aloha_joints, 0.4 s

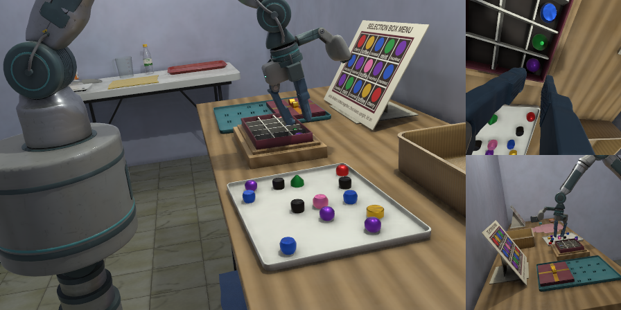R joints 26 34 105 4 28 77, 567 -253 100, 22 -7 -97, 93 -29 23, 27. Torso joints 157. Base. Camera -7 -1086 376, 39 86 -33, 89 -44 -11
[0.456, 0.586, 1.835, 0.076, 0.490, 1.352, 0.31, 0.157, 0.000, 0.000, 0.000]

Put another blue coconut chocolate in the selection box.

[0.638, 0.623, 1.729, 0.220, 0.602, 0.838, 0.35, 0.157, 0.000, 0.000, 0.000]
